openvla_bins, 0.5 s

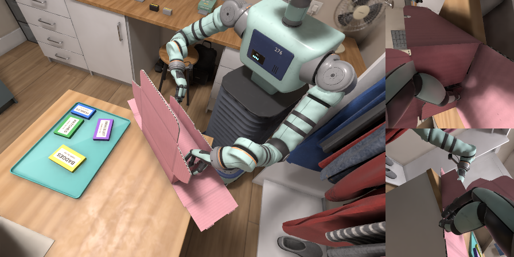R -62 -113 789, -26 88 40, 38 48 -79, 3, tips 13 32 104, 18 48 106, 3 47 105. L -18 138 622, -57 75 32, 61 65 -45, 0, tips 12 -30 105, 17 -40 105, 3 -42 104. Base. Camera 1439, 14 -58 -80

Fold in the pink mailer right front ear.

96 152 107 135 138 121 11 128 128 128 128 128 128 128 128 128 128 128 128 128 128 128 0 128 128 128 128 128 128 128 128 128 128 128 128
